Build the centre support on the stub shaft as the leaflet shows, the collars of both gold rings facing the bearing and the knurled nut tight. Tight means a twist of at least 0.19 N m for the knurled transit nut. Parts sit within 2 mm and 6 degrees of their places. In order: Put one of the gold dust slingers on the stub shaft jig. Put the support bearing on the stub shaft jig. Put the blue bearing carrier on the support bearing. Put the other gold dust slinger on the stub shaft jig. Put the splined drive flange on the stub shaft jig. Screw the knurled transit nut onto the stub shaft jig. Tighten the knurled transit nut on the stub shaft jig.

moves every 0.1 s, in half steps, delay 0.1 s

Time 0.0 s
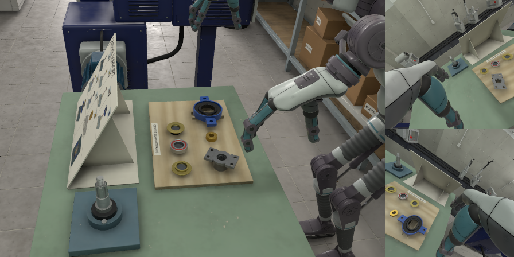C538 R526616536501600500401501486119t521486652i530630654m506630655e570598648 L554617396500600501599500514119t522514652i530370654m506370654e664633372

hold
B505500500
B517500500
B533500500
B546500500
B552500500
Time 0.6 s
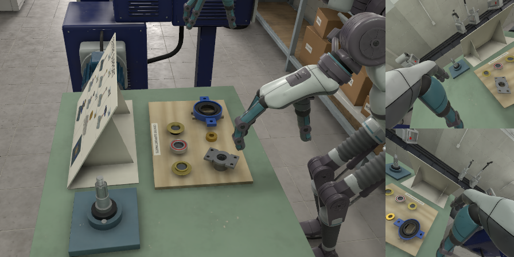C538 R518615535500600500401500486119t521486652i530630654m506630655e563598647 L546616395499600501599501514119t522514652i530370654m506370654e658633370

B549500500
B540500500
B525500500
hold
hold
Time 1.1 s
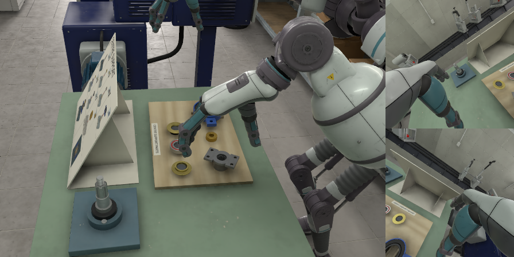C538 R494617532501600500401501486119t521486652i530630654m506630655e540598644 L522618391500600501599499514119t522514652i530370654m506370654e634633367

hold
hold
hold
hold
hold
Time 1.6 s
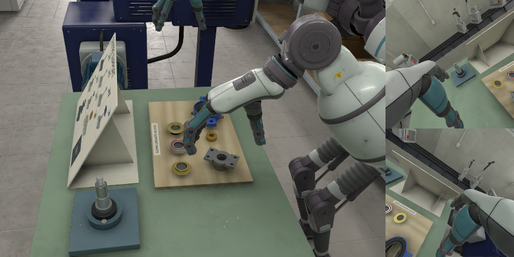C538 R496616532501600500401501486119t521486652i530630654m506630655e541598644 L524617392500600501599500514119t522514652i530370654m506370654e635633367

hold
hold
hold
hold
Li498500500m500512500
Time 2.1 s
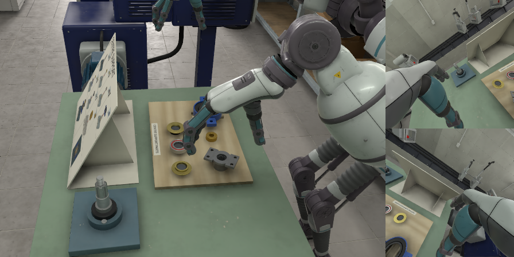C538 R497616532501600500401501486119t521486652i530630654m506630655e541598644 L524617392500600501599500514119t522514652i530370654m506370654e635633367

Li495500500m500541491
Li493500499m501565465
Li494500499m502556445
Lm500529452
Lm501508480
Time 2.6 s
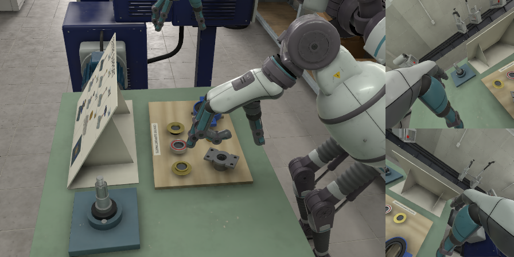C538 R496616532501600500401501486119t521486652i530630654m506630655e541598644 L524617392500600501599500514087t522514652i523371653m507442608e635633367

Lm501502492
hold
L499502502t500498501i500509502
L497508508502502501500t500495501i500513502
L494518517503504499500t500492501i500514501
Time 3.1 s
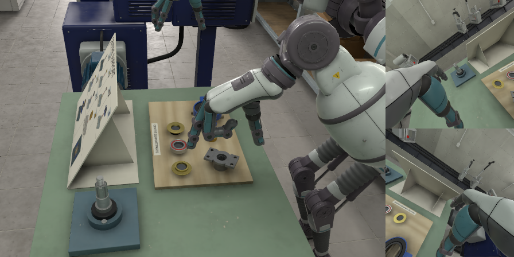C538 R496616532501600500401501486119t521486652i530630654m506630655e541598644 L524617392500600501599500514082t522513652i522376654m508446593e635633367

L487536531504506499500t500490501i500511500
L480552544506510500500t500489501i500510500
L476564555509512499500i500510498
L474570561511512500500i500506499
L471572564511512500500t500498498i500505494
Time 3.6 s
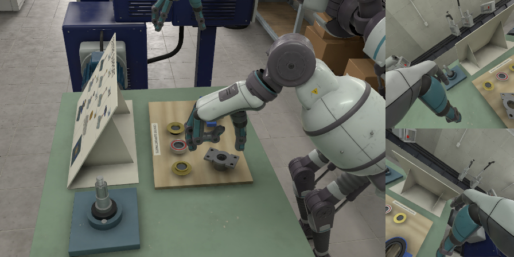C538 R496616532501600500401501486119t521486652i530630654m506630655e541598644 L519630403501600507600499506057t522498654i522396653m508446593e633640369

L472572564511514500500t500494499
L473570563511514500500t500491499
L473572563510514502500t500492498
L472572564510514502500
L473572563511512500500t500495494
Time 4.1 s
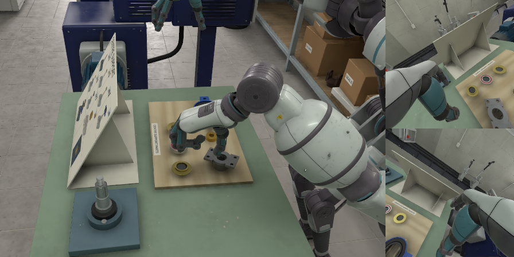C538 R496616532501600500401501486119t521486652i530630654m506630655e541598644 L512649421502599516600499493045t522488652i522400648m508446593e629652375

L474572561511512500500t500496500i500503500m500500499
L474568559510512502500t500495502i501506499m500500497
L478556549508510501500t500501500i500499500m501500500
L485546535506508500500t498500495m500500501
L491534518t499501495
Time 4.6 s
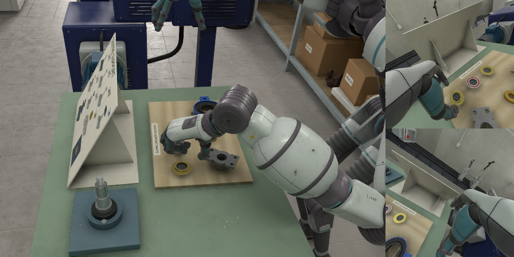C538 R496616532501600500401501486119t521486652i530630654m506630655e541598644 L505666436505597524598499483040t522484650i522402648m509446592e624664383

L497524508i500499500
L499514502
hold
L500500500
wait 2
L497510501
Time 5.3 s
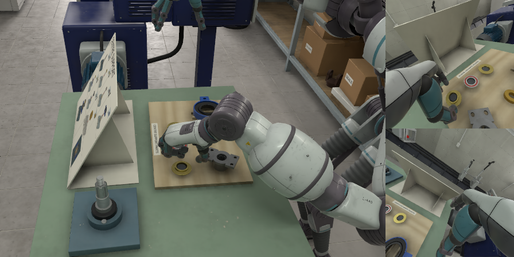C538 R496616532501600500401501486119t521486652i530630654m506630655e541598644 L504671438505597525598500482041t521484646i522400648m508446593e624667385

L495520502502500501500
L492534504
L492542504
L495540502
L498528499
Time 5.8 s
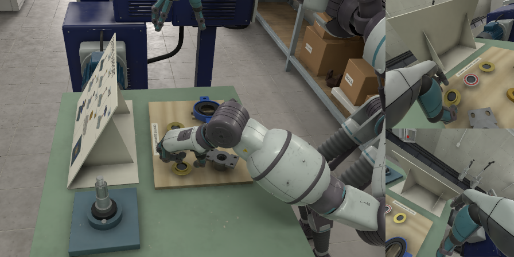C538 R496616532501600500401501486119t521486652i530630654m506630655e541598644 L503678438505596526598500482041t521484646i522400648m508446593e625670386

L500518500
L502514501500502500500
L502510501
L500504500
hold
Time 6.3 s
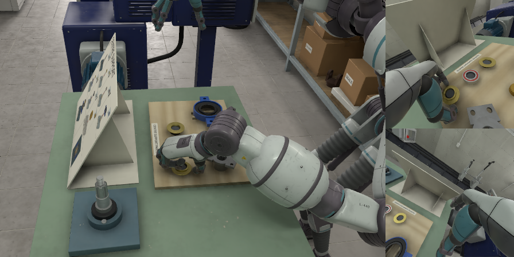C538 R496616532501600500401501486119t521486652i530630654m506630655e541598644 L503682438505597526598500481041t522484646i522400648m508446593e626672387

hold
L500508500t501497494i501504494
L500512500t502493489i502507489
L499512502t502492490
L499506502t501496493i501504494
Lt500501502i500501501
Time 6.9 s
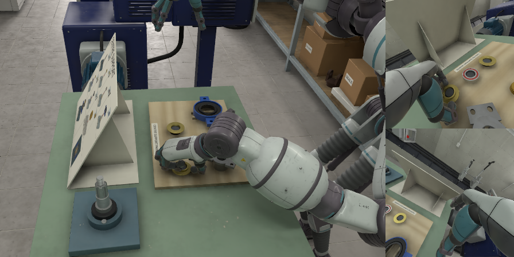C538 R496616532501600500401501486119t521486652i530630654m506630655e541598644 L503684438505596526598500481031t524477637i524406638m508446593e627672387

Lt499499504i500503502m500500498
L500500500m500500496
L500500500t500497499i500503499
L500500500m500500496
Lm500500496
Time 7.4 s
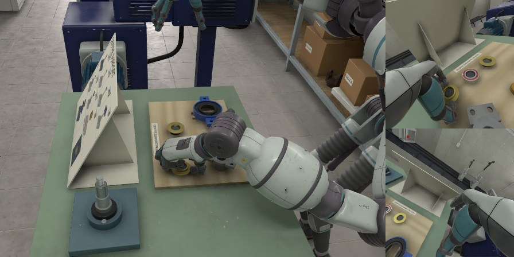C538 R496616532501600500401501486119t521486652i530630654m506630655e541598644 L503684438505597526598500481030t523477638i524407639m508446589e627672387

L500498500
Li500502499
hold
hold
L500500500t500498499
L500498500
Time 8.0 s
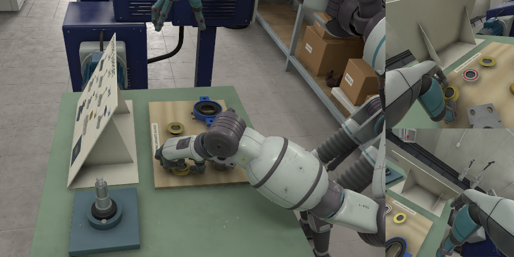C538 R496616532501600500401501486119t521486652i530630654m506630655e541598644 L503684438505597526598500481028t524476637i524409637m508446585e627672387

L500496500i500502499
L500492500m500500499
L500484500t501497499i501503499m500500498
L500476500t501496499i501504499m500499497
L500462500m500499497
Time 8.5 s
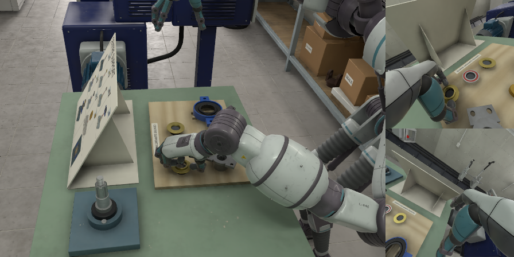C538 R496616532501600500401501486119t521486652i530630654m506630655e541598644 L503681438505596526598500481028t524476636i524408637m508446584e626672387

L498450495500498500500t500495499i500505498m501499497
L494432476500496500500
L488422457500492500500m500500498
L484420439500490500500
L480426427500488500500
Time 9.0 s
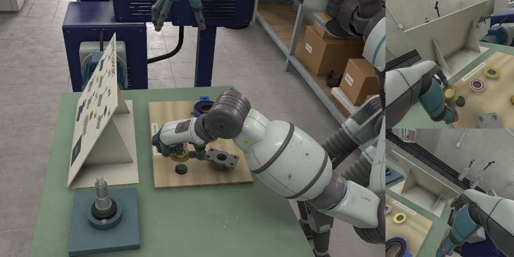C538 R496616532501600500401501486119t521486652i530630654m506630655e541598644 L501664432503596526599500485029t524476636i524409637m509444580e622665385

L475430423500486500500m500500499
L467434426500484500500
L451442429500480500500
L436452435498476499500
L420470445497472501500
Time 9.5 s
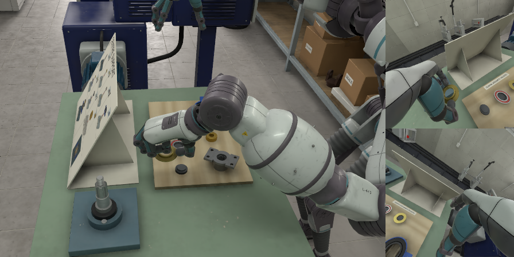C538 R496616532501600500401501486119t521486652i530630654m506630655e541598644 L491647412500596527600500500029t524476636i524409637m509444579e614655382

L410484455497472501500
L405496457497482501500
L403498456
L411502459
L421504465
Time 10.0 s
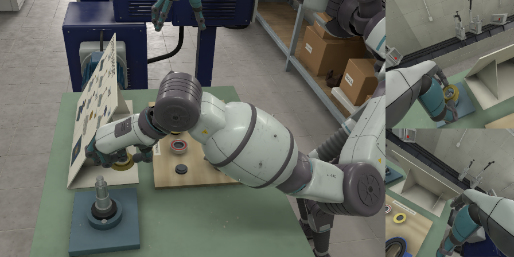C538 R496616532501600500401501486119t521486652i530630654m506630655e541598644 L467644399497596527599499515029t524476636i524409637m509444579e595648390

L445508476
L469508487
L488506493
L496504499
hold
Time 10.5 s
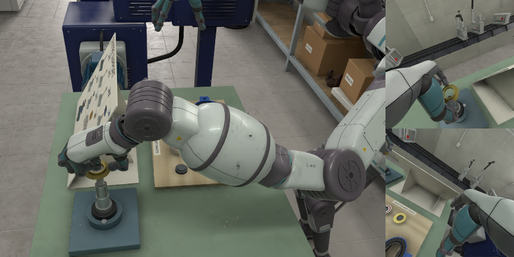C538 R496616532501600500401501486119t521486652i530630654m506630655e541598644 L456645394496596527599500516029t524476636i524409637m509444579e585642395

hold
hold
L506508496498500499500
L511516493496500499500i500504499
L508534495t500496498i500503499
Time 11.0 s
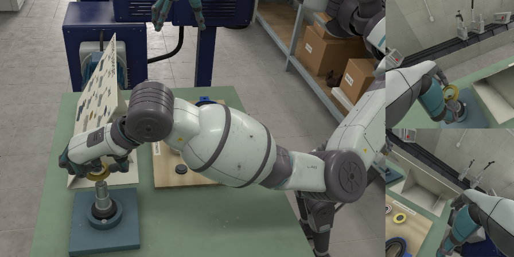C538 R496616532501600500401501486119t521486652i530630654m506630655e541598644 L457647394496597525599500516029t524476636i524409637m509444579e586643395

L503548497
L500560500t500497499
L498558499
L500548500
L502532501
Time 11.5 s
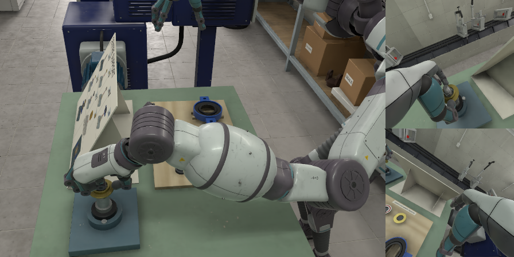C538 R496616532501600500401501486119t521486652i530630654m506630655e541598644 L457661393496597525599500516029t524475636i524408637m509444579e590649395

L502522501i500503499
L500516500500502500500
L498512499500516500500
L497510501500532500500
L497506501500538500500
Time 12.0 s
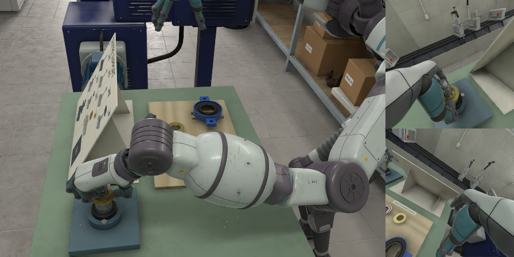C538 R496616532501600500401501486119t521486652i530630654m506630655e541598644 L457665393498597525600500508029t524476636i524408637m509444579e590652396

L498508499501540498500
L498510499501540498500
L496504499501538498500
L498500499501538498500
L499500497498538499500
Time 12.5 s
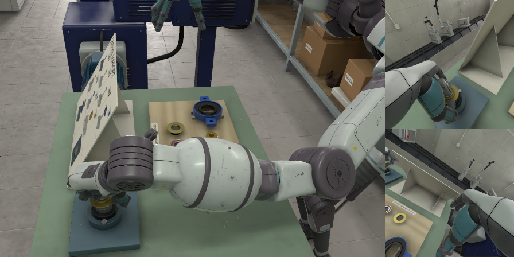C538 R496616532501600500401501486119t521486652i530630654m506630655e541598644 L457667393507597524596500471029t524476636i524408637m509444579e582645400

L498502499498540499500t500497499
L499502497499536497500
L499500497501522498500
hold
hold
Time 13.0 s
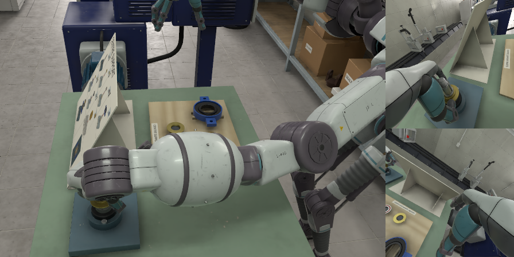C538 R496616532501600500401501486119t521486652i530630654m506630655e541598644 L457668393514597521584500445029t524475636i524408637m509444579e571632407

hold
L501506498
L501514498
L501520498
L501518498
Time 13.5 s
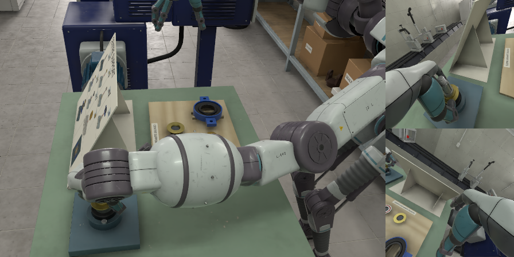C538 R496616532501600500401501486119t521486652i530630654m506630655e541598644 L457670393514597521584500445029t525475635i524407637m509444579e570633407

L501512498
hold
hold
Lt499499499i500503499
Lt500499500i500501500
Lt500500501i500500501
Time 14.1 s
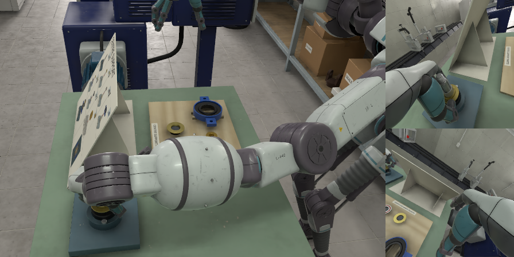C538 R496616532501600500401501486119t521486652i530630654m506630655e541598644 L457672393514597521584500445029t525475635i524407637m509444579e570634407

Lt500501502i500499502
L500502500t499502503i499499503
Li499498503
Lt499503506i499497506
Lt497506510i498494511m500501504
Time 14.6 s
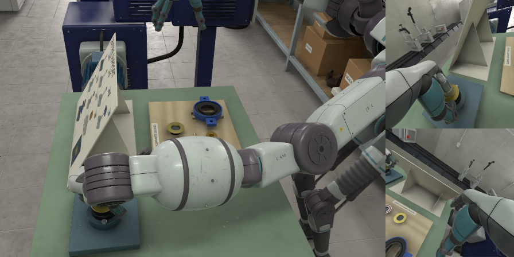C538 R496616532501600500401501486119t521486652i530630654m506630655e541598644 L457672393514597521584500445032t524477638i523405640m509444579e571634407

Lt498507510i498493512m500500507
Lt497505506i499496506m500500507
Lt497505503i500500501m500500508
Lt499503501i500501499m500500506
Lt501501500m500501505
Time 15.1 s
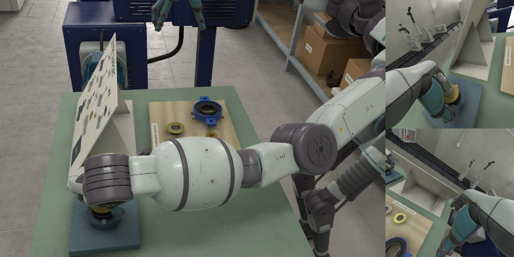C538 R496616532501600500401501486119t521486652i530630654m506630655e541598644 L457672393514597521584500445044t520485650i521397652m509445587e571634407

Lt501499499i500500499m500500503
Lm500500503
Lm500500503
L500498500
L500490500
L500476500
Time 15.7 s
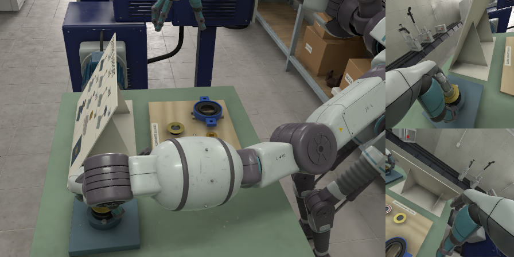C538 R496616532501600500401501486119t521486652i530630654m506630655e541598644 L457672393514597521584500445043t520486650i521398651m509446594e570634407

L500452500
L500430500m500500499
L500408500
L506400502m500500499e497452490
L521408512m500500499
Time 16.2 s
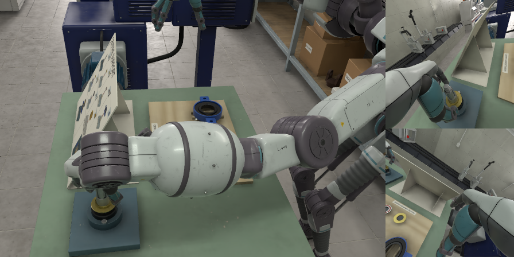C538 R496616532501600500401501486119t521486652i530630654m506630655e541598644 L457657393514597521584500445043t520486650i521398651m509446594e569627407

L543430522
L566468530
L582496538
L589516541500492500500
L587520542496480501500
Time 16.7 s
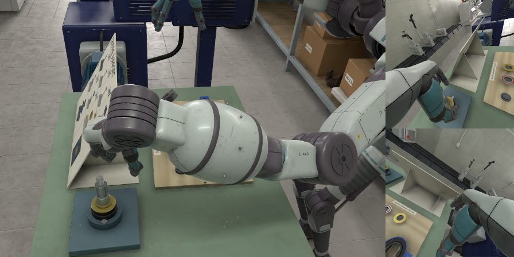C538 R496616532501600500401501486119t521486652i530630654m506630655e541598644 L470642399513597520584500445043t520486650i521398651m509446593e581635397

L584526543493470502500e604566448
L585532548493466502500
L578536560493466502500
L565538574490466503500
L546540589490466503500
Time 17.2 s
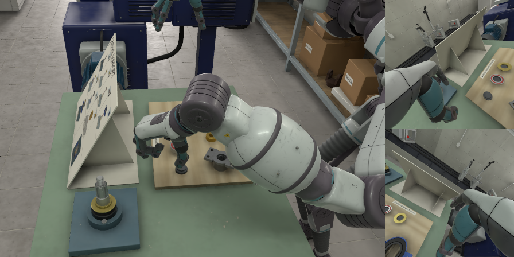C538 R497616532501600500401501486119t521486652i530630654m506630655e541598644 L493648412506599514595498470043t520486650i521398651m509446593e608653384

L532538601491470501500
L516536608493472502500
L506534608493474502500
L501532609491476501500
L499530608490478503500
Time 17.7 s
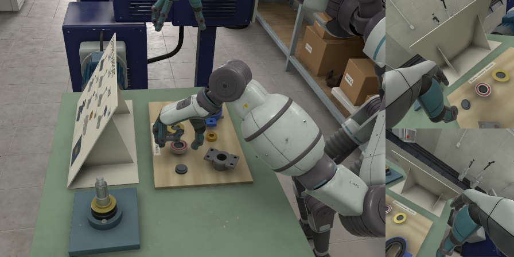C538 R496616532501600500401501486119t521486652i530630654m506630655e541598644 L500659438502600506600498499043t520486650i521398651m509446593e612662387

L500528596493480502500
L499524578493482502500
L500522553496488501500
L501524528
L499518508
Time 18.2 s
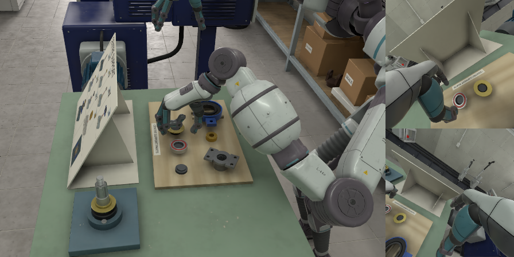C538 R496616532501600500401501486119t521486652i530630654m506630655e541598644 L500666461500600500599500517043t520486650i521398651m509446593e600669399

L500510500
hold
hold
hold
Lt499500500i500499500
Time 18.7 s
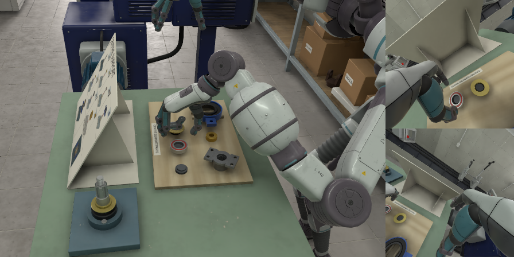C538 R496616532501600500401501486119t521486652i530630654m506630655e541598644 L500669462500600500599500517043t520486650i521398651m509446593e600671400

Lt501505502i501494503m499499509
Lt501515504i504484504m498487536
Lt504523502i506478502m497454555
Lt503516501i507482499m498429546
Lt500513499m499440521
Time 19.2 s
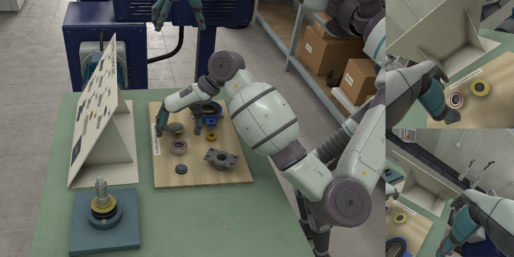C538 R496616532501600500401501486119t521486652i530630654m506630655e541598644 L500669462500600500599500517076t522501653i525380655m507430633e600671400

Lt498507499i503496499m500473502
Lm500491499
Li500499500
Lt500499500i500506501m500503500
L500508500t500495501i500510501m500509500
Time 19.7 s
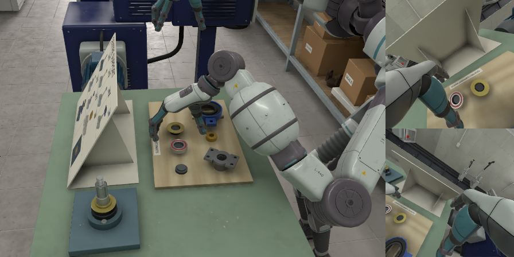C538 R496616532501600500401501486119t521486652i530630654m506630655e541598644 L500669462500600500599500517119t522514652i530370653m505371654e600671400

L500516500t500492502i500511501m500511501
L503530499t500490501i500510500m500511500
L503540499t500490500i500510500m500510500
L501542498t499490500i500510500m500510500
L500534500501502503500t499490500i500506500m500505500e519508494
